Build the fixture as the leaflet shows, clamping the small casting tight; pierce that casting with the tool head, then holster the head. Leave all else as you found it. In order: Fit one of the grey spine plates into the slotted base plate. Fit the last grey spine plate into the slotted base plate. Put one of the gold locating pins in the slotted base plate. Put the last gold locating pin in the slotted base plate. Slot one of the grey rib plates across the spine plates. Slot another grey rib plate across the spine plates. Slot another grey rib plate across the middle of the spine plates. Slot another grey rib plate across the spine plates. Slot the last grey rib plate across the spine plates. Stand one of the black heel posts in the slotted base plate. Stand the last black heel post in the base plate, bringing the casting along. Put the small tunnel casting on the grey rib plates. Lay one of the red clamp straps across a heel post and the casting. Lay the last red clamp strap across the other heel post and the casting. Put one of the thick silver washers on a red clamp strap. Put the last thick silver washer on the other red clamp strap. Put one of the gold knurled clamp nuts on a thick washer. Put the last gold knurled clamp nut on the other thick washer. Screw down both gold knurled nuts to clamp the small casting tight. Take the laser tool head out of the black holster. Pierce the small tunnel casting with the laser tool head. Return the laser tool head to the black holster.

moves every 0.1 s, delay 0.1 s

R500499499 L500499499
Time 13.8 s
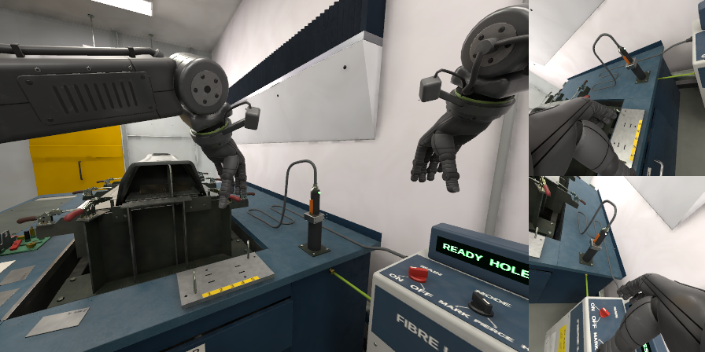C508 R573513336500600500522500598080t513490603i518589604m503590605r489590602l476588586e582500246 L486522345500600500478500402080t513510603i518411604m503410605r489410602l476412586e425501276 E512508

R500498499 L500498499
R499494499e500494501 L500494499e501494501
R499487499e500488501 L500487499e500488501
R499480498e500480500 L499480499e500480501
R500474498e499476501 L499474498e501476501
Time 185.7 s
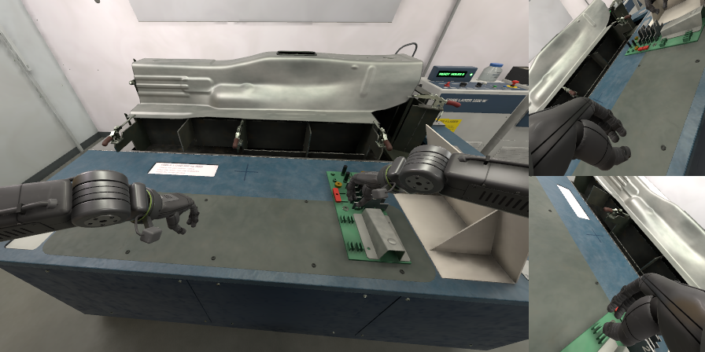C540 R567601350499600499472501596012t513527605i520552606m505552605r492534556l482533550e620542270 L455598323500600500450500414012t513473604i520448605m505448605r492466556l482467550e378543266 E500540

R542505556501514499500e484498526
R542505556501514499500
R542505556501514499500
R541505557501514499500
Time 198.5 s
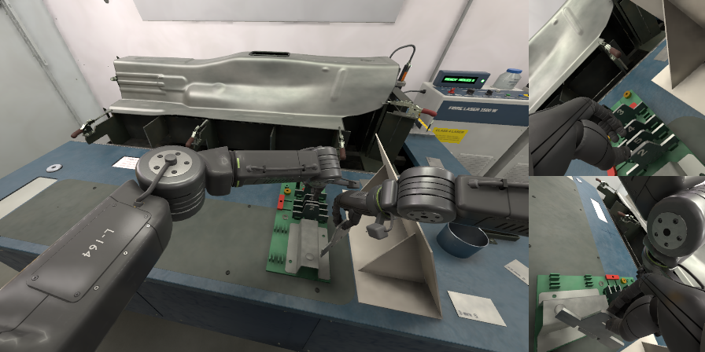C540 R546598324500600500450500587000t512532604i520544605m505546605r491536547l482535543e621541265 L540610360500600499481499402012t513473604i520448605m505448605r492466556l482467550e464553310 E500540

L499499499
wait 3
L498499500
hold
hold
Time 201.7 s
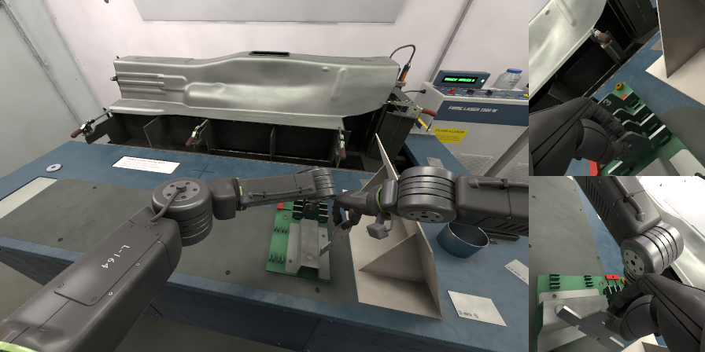C540 R546598324500600500450500587000t513532604i520545606m505546605r491536547l482535543e621541265 L540623361500600500481500402000t513467604i520455606m505455605r492466552l483467547e465568309 E500540

hold
Lr500500498l500500498
hold
L498497499
L498485499r500499498l500499499
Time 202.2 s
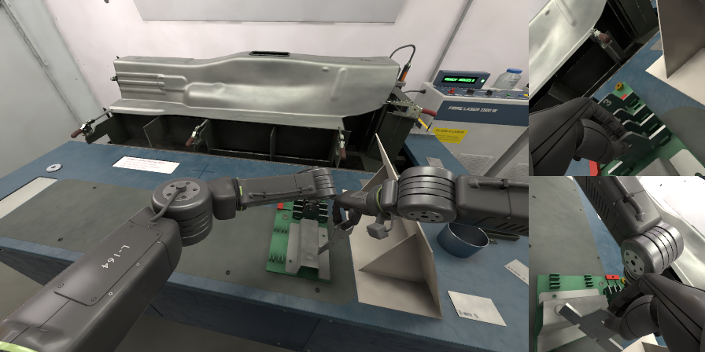C540 R546598324500600500450500587000t514533604i520545606m505545605r491536547l482535543e621541265 L540623361500600500481500402000t513467604i521455606m505455605r492467550l482467545e465568309 E500540

Rt503517493 L499471499
L499456498
L499448497e496473503
L495444494e491464504
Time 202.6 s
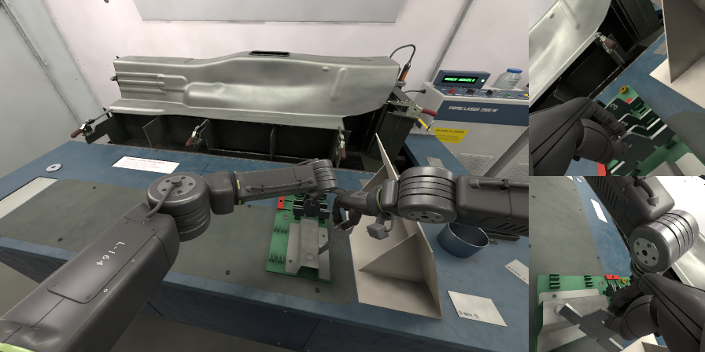C540 R546597324500600501450499587000t513533604i520545606m505545605r491536547l482535543e622541265 L539614361500600500482500402000t513467604i521455606m505454605r492466548l482466544e463562310 E500540

L485448492501502501500i497511496r499499499l500499499e482460504
L468463486501504500500e462459505
L453477479500506500500e448460503
L442489475499506500500e436469499
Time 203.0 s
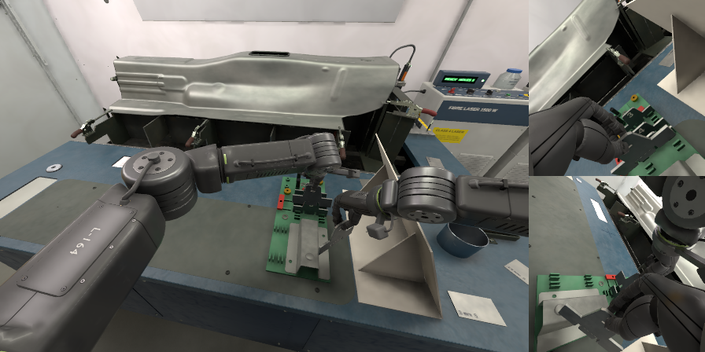C540 R546598324500600500450500587000t513533604i520545606m505545605r491536547l482535543e621541265 L533598358501600501479501402000t513467604i521455606m505454605r491465547l482465543e452549312 E500540

L437496473499507501500e434481495
L436499472499507501500e431491490
L437500472499507501500e434496486
L437500472498507500500e435500481
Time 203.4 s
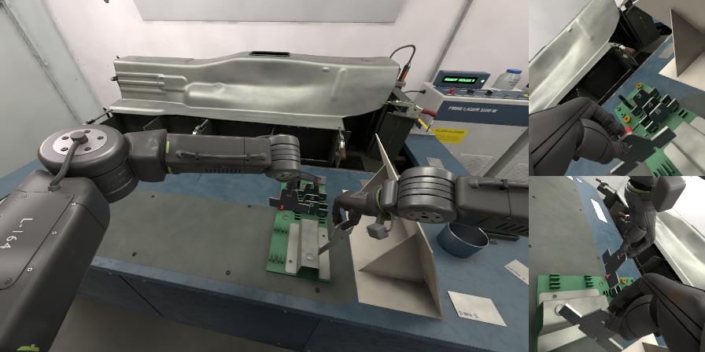C540 R546598324500600500450500587000t513533604i520545606m505545605r491536547l482535543e622541265 L513597350500600502471502404000t512467604i521455606m505454605r491465547l482465543e429544309 E500540

L437500471498507500500e434500475
L437500471499507500500e434501469
L437500471499507501500e437501464
L437500472499507501500e439508459
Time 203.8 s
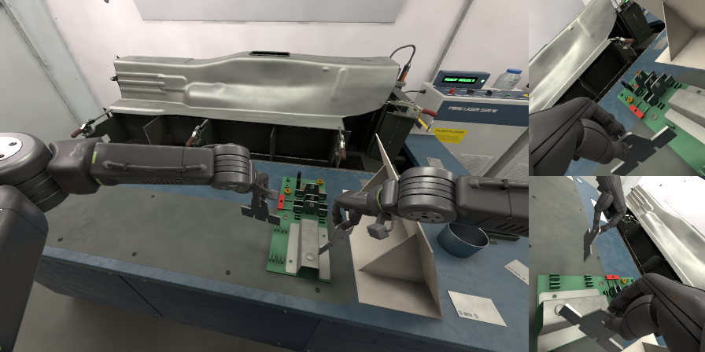C540 R546598324500600500450500587000t513533604i520545606m505545605r491536547l482535543e622541265 L495597342501600501464501407000t512467604i521455606m505454605r491465547l482465543e412544303 E500540

L437501472499507501500
L437501472499507500500t504481492m499509495r500499499
L438500472499507500500
L440500473499507500500
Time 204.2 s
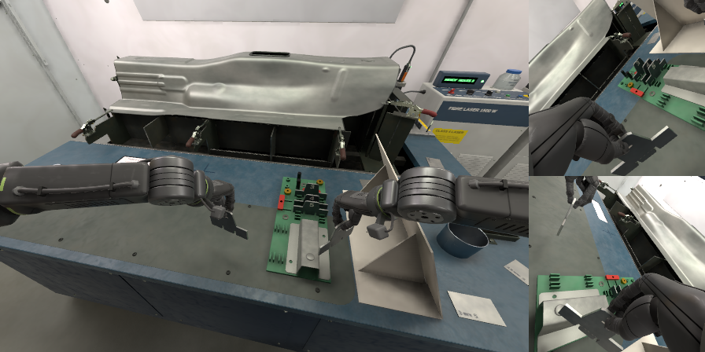C540 R547598324500600500450500587000t513533604i520545606m505545605r491536547l482535543e622541265 L471598332501600501456501410000t513467604i521455606m504455605r491464547l482465543e387548282 E500540

L446500475499507501500
L463500483
hold
hold
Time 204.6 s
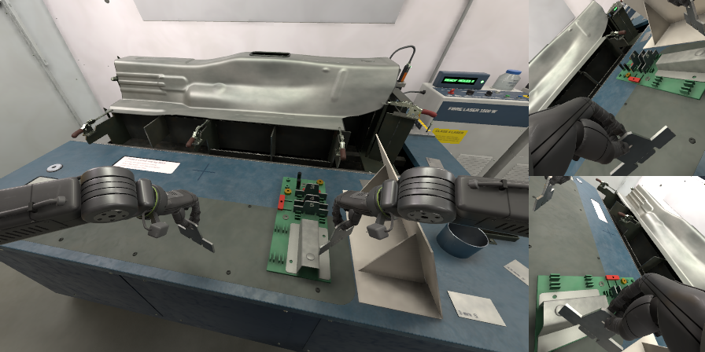C540 R547598324500600500450500587000t513533604i520545606m505545605r491536547l482535543e622541266 L455598325500600501450501413000t513467605i521455606m504455605r491464547l482465543e378551268 E500540

L499499499
hold
Li496512495
B499500501
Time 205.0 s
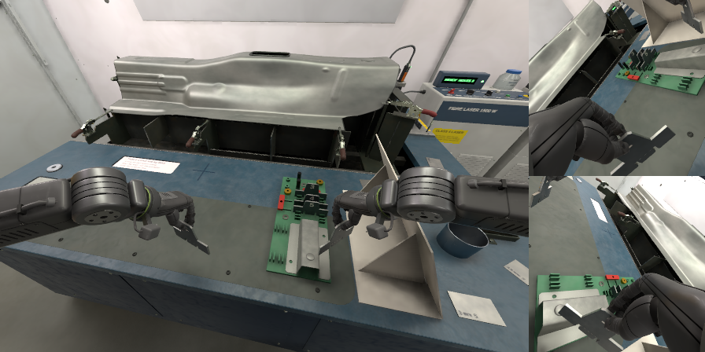C540 R547598324500600500450500587000t513533604i520545606m505545605r491536547l482535543e622541265 L454598324500600500449500414000t513467605i521455606m504455605r491464547l482465543e377551266 E500540

B494499503
B487497506
Rt502518493m500493497 B480495509
Lt502481493 B474493512
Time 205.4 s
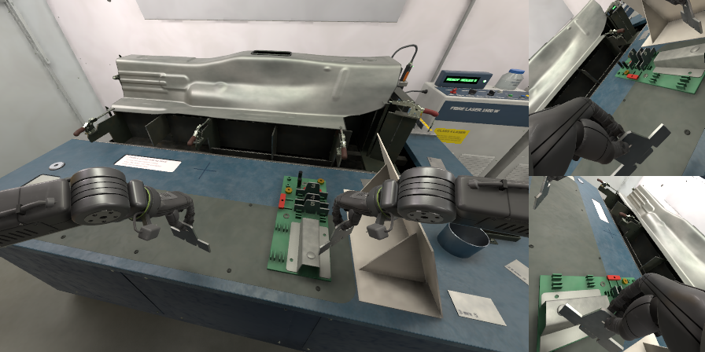C540 R547598324500600500450500587000t513533604i520545606m505546605r491536547l482535543e622541263 L454598324500600500449500414000t513467604i518455606m504456605r491464547l482465543e377551263 E500540

B468492515
B462491518
Rm498492496 B457489521
B451488524
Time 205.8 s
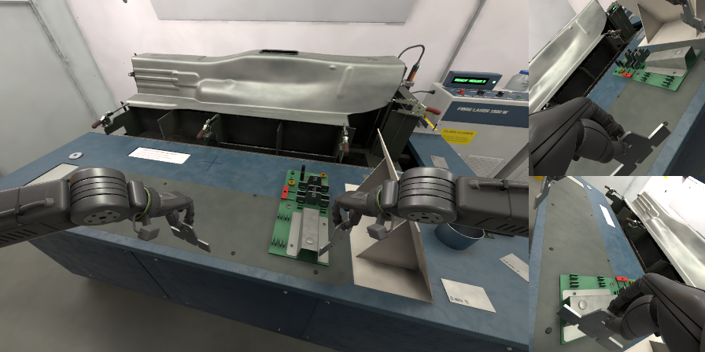C540 R547598324500600500450500587000t512533604i520545606m506546605r491536547l482535543e622541263 L454598324500600500449500414000t513467605i518455606m504455605r491464547l482465543e377551262 E500540

Lt502481492m501507497 B446486526
B442485527
B439484529
B436483531
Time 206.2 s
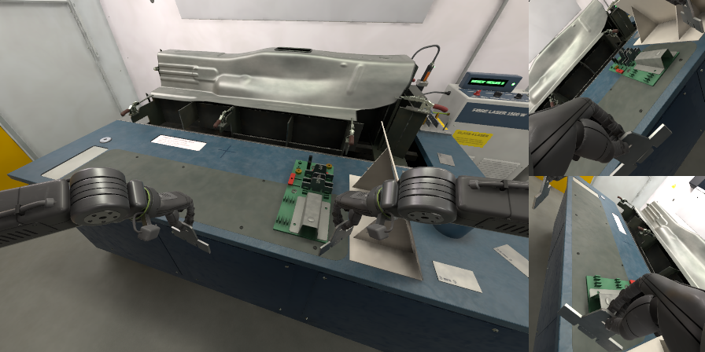C540 R547598324500600500450500587000t512533604i520545606m504546605r491536547l482535543e622541263 L454598324500600500449500414000t513467605i518455606m506455605r491464547l482465543e377551261 E500540

B433482533
B431482533
B430482534
B430481534
